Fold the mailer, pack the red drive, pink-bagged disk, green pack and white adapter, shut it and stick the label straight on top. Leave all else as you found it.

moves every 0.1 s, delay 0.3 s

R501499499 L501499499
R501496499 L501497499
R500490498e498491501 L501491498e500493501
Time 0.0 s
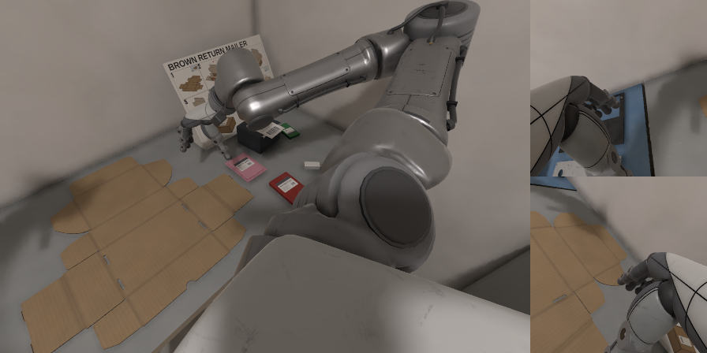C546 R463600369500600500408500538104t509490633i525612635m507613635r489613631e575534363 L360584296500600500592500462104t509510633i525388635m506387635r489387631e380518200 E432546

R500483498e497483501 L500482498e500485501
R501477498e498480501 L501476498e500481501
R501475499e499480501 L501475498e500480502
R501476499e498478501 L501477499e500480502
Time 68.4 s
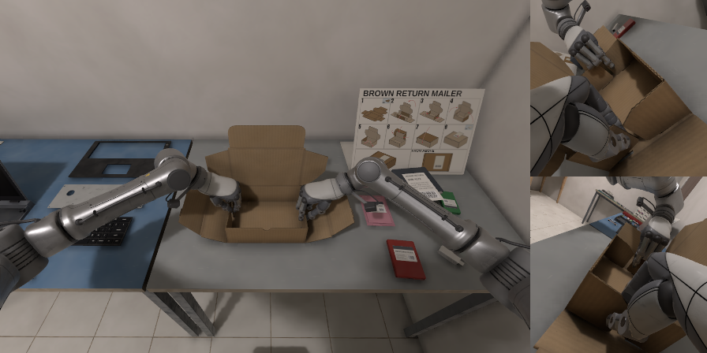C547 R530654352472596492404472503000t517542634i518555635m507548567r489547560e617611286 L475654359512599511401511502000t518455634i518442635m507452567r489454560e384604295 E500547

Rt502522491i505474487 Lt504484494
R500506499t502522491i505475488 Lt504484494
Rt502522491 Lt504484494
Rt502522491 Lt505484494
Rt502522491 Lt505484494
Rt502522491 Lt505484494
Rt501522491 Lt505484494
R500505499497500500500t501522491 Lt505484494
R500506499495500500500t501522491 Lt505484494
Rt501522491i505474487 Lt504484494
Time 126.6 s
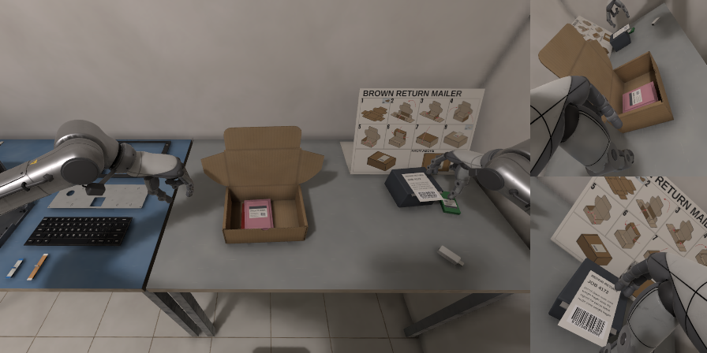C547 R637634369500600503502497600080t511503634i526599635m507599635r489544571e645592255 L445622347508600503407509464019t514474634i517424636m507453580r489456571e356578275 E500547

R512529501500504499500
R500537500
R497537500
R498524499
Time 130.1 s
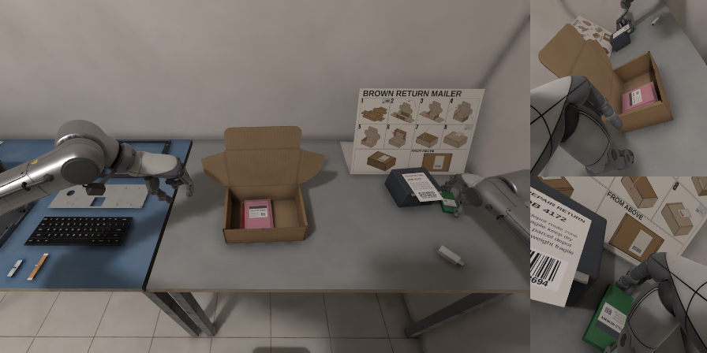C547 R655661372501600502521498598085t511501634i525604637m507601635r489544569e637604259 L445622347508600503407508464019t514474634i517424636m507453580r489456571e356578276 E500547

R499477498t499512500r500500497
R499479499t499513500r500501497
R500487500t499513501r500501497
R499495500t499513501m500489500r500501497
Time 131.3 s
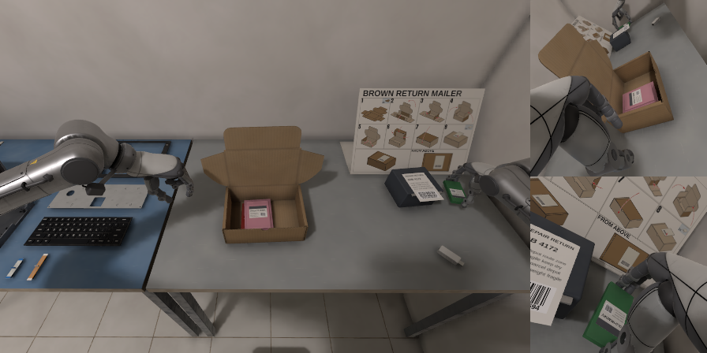C547 R654644371501600503515497599084t511503634i525604637m507602635r489546560e644593257 L445622347508600502407508464019t514474634i517424636m507453580r489456571e356578275 E500547

R450493492500484501500t498513500i501498501
R447496491500484501500t498513500
R447496491500484501500t498513500
R446496491500484501500t498513500
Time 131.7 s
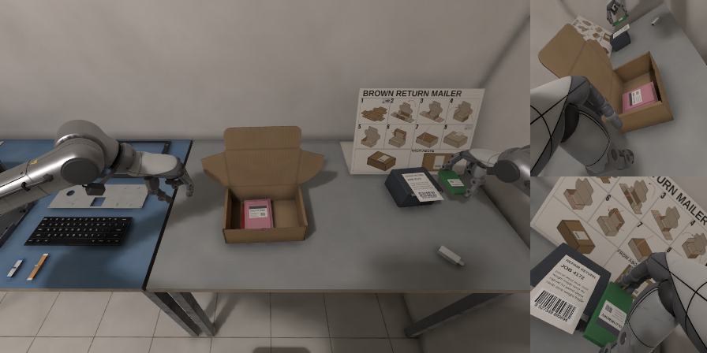C547 R639635369500600503491497600084t511503634i525604637m507602635r489547560e646590255 L445622347508600503407508464019t514474634i517424636m507453580r489456571e356578276 E500547

R446496491500484501500t498513500
R447496491500484501500t498513500
R447496491499484501500t498513500
R447496491499484501500t498513500
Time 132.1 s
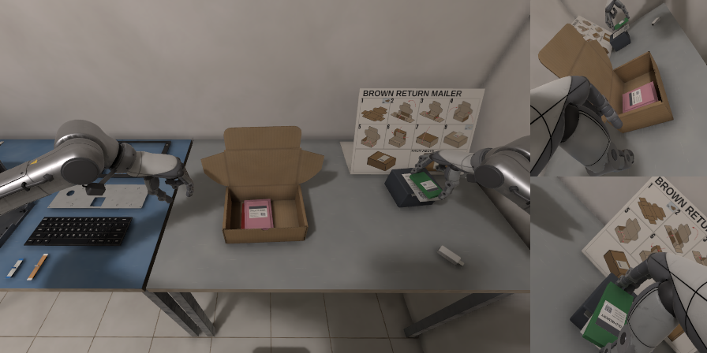C547 R616633366500600503468497595084t511503634i526604637m507602635r489547560e645591256 L445622347508600503407508464019t514474634i517424636m507453580r489456571e356578276 E500547

R446496492500484500500t498513500
R446496492500484501500t498513500i499498500
R447496491500484501500t498513500
R447497491500485501500t498513500
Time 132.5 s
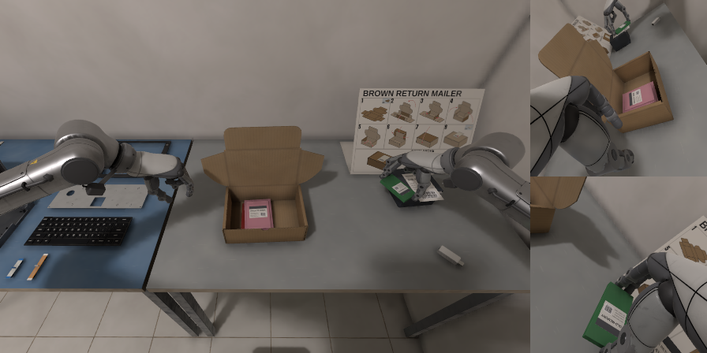C547 R593632363499600503446497584084t511503634i526604637m507602635r489547560e643593262 L445622347508600503407508464019t514474634i517424636m507453580r489456571e356578275 E500547

R447497492500485501500t498513500
R448498493500484501500t498513500
R448500494500484500500t498513500
R447501495500485500500t498513500
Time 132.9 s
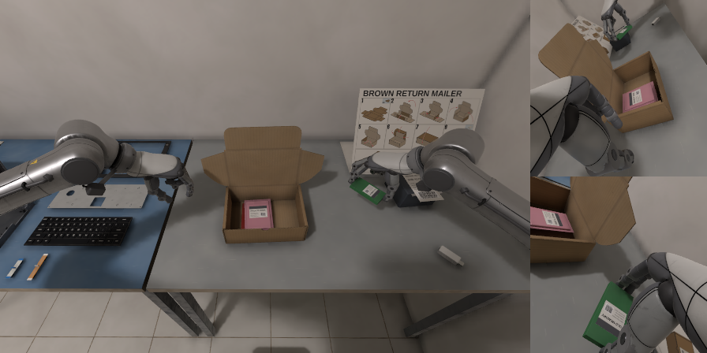C547 R569631359498600502428497569084t511503634i525604637m507602635r489547560e637596272 L445622347508600503407508464019t514474634i517424636m507453580r489456571e356578275 E500547

R447501495500485501500t498513500
R448500495500484501500t497513500i501499501
R448500494500484501500t497513500
R448502495500485501500t497513500
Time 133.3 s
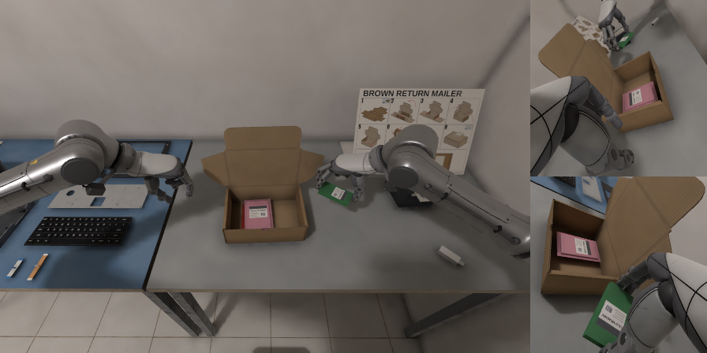C547 R546632357498600502413498550084t511503634i525604637m507602635r489547560e627600285 L445622347508600503407508464019t514474634i517424636m507453580r489456571e356578275 E500547

R449504497500485501500t497513500
R449505498500484501500t497513500e460507528
R449507498501484500500t497513500
R449507498501485500500t497513500
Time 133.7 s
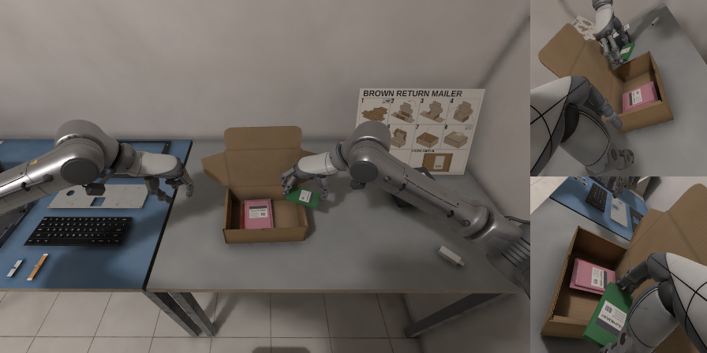C547 R523633356497600501404497528084t511503634i526604637m507602635r489547560e613603299 L445622347508600503407508464019t514474634i517424636m507453580r489456571e356578275 E500547

R452509498500486501500t497513500
R471519498500492501500t497513500
R492528499t497513500
R502531499t497513500i499498501
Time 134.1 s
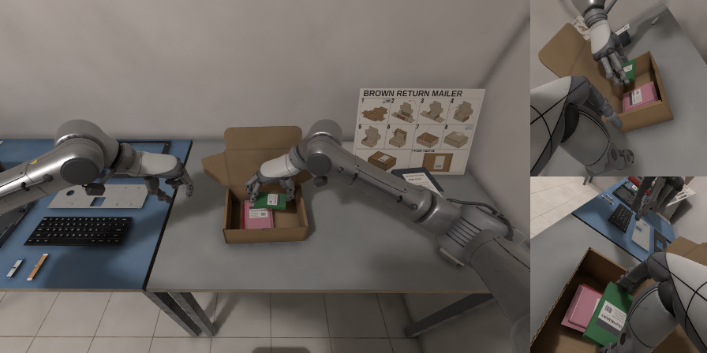C547 R500637355498600500400498504084t511503634i526604637m507602635r489547560e595604310 L445622346508600503407508464019t514474634i517424636m507453580r489456571e357578275 E500547

R503529499t497513500
R502521499t497513500
R500512499t497513500
R500506499t497514500i500499500
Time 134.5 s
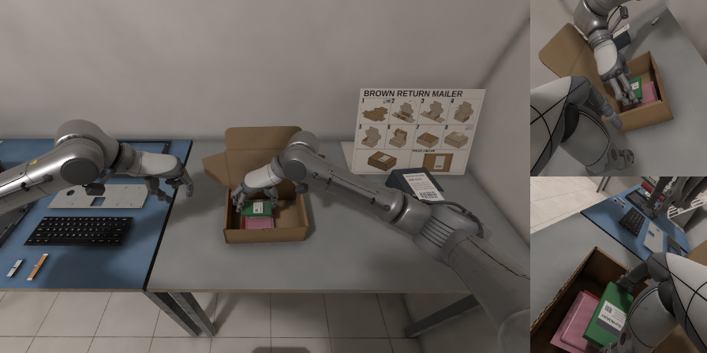C547 R495649355497600499400497499084t511503634i525604637m507602635r489547560e591609307 L445622346508600503407508464019t514474634i517424636m507453580r489456571e356578275 E500547

Rt497514500
Rt497514500
Rt497514500
Rt497514500
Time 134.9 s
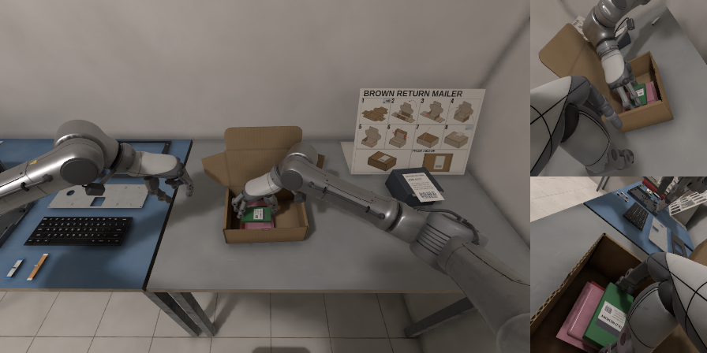C547 R495654356497600500400497500084t511502634i525603637m507601635r489547560e591611306 L445622346508600503407509464019t514474634i517424636m507453580r489456571e357578275 E500547

Rt497514500
R502499499t497515500
R503500499t497515500
Rt497515500
Rt497515500
Rt497514500
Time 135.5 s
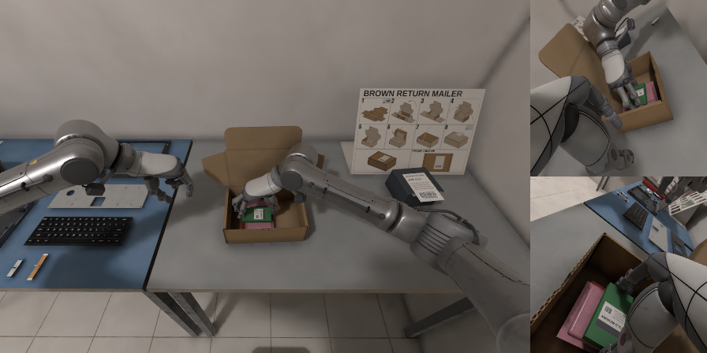C547 R495654356497600500400497500084t511502634i525603637m507601635r489547560e591611306 L445622347508600503407509464019t514474634i517424636m507453580r489456571e357578275 E500547

Rt497514500
Rt498507500m500495500
R501499498t500501500m500500501
Rt500499500m500501500
Ri500501500
Rm500501500
Rt500500501m500502500
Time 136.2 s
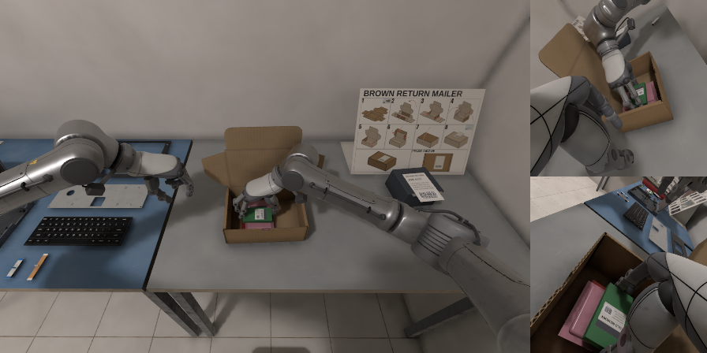C547 R495654355497600500400497500086t510500633i525602638m507602636r489547560e592611306 L445622347508600503407509464019t514474634i517424636m507453580r489456571e357578275 E500547

Rt499496500i500501500m500505500
Rt499492500i500504499m500507500r500498505
Rt499494500i500506499
Ri500507498r500499506
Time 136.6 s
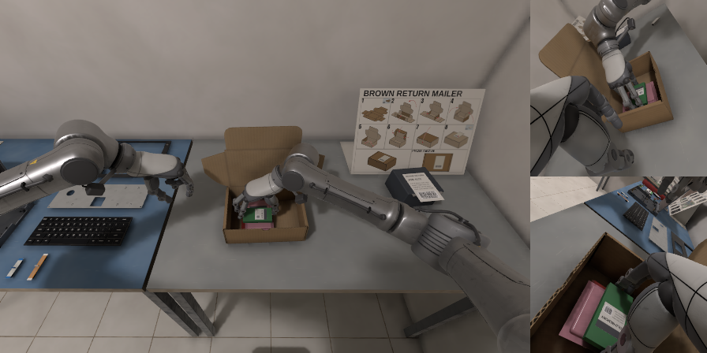C547 R495654355497600500400497500090t510498634i525603637m507604636r489547560e592611306 L445622347508600503407509464019t514474634i517424636m507453580r489456571e357578275 E500547

Rt500501500i500505498r500499506
Rr500499505
R501494499i501503499r500499504
R501484499r500499502
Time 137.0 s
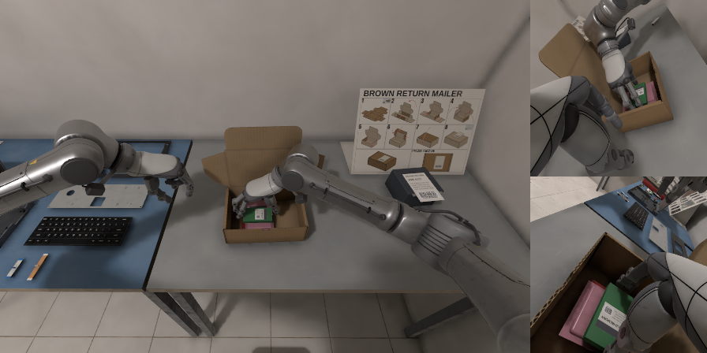C547 R495654355497600500400497500101t509492634i525609636m507610636r489545567e592611306 L445622346508600503407509464019t514474634i517424636m507453580r489456571e357578275 E500547

R501472499
R500460499i500504499
R501464500i500503499
R501482499i500502499
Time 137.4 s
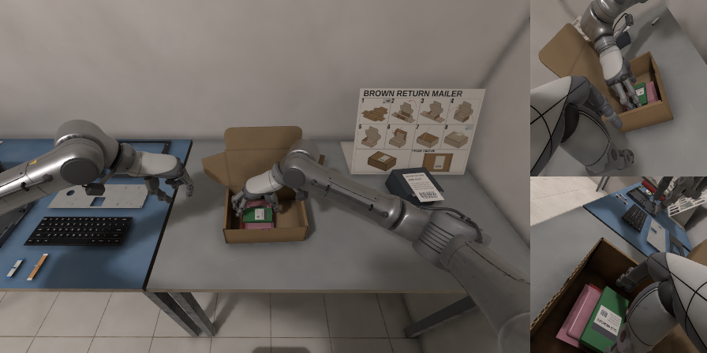C547 R495648355497600500400497500101t509493634i526609636m507610636r489543571e593608307 L445622346508600503407509464019t514474634i517424636m507453580r489456571e357578275 E500547

Ri500499500
Ri500498500
hold
R513499497500506500500t501504500i500496500m500498499
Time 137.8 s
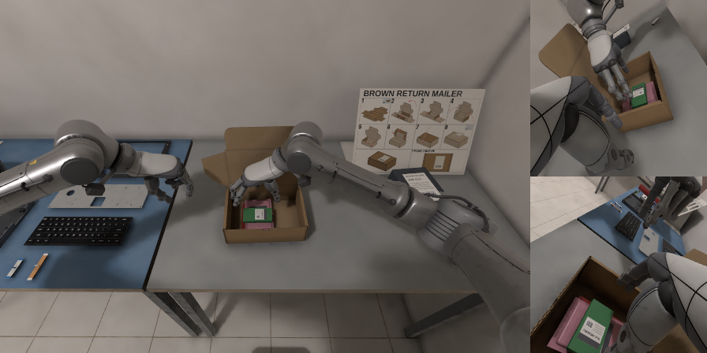C547 R495638355497600500400497500101t509493634i526611635m507610636r489543571e593604310 L445622346508600503407509464019t514474634i517424636m507453580r489456571e357578275 E500547

R535498492500518500500t501507500i500493500m500494499
R551498487500526500500t502510500i500490500m500491499
R555498486501528500500t502510500i500490500m500490500e541516456
R554499487501529500500t502510500i500490500m500490500e535516454
R553499487500529500500t502510500i500490500m500489500e532513454
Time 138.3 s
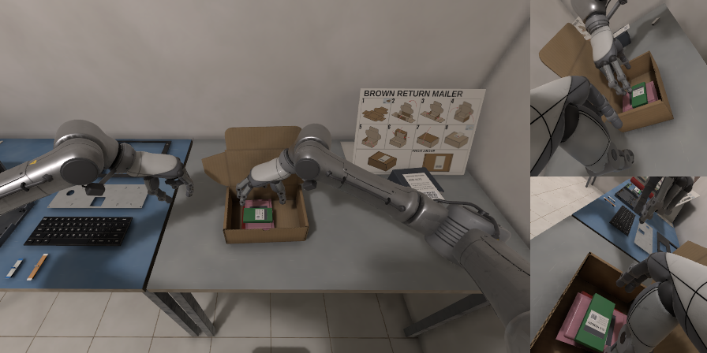C547 R505638353497600501402497518090t510498634i526604635m507606635r489543571e606607300 L446622346508600502407509464019t514474634i517424636m507453580r489456571e357578275 E500547

R553499487500529500500t501505500i500494500m500490500
R554499487500529499500t501504500i500495500m500495500
R554499487500529499500t500501500i500499500m500500501
R554499487500529499500t500506500i500497500m500499500r500500499
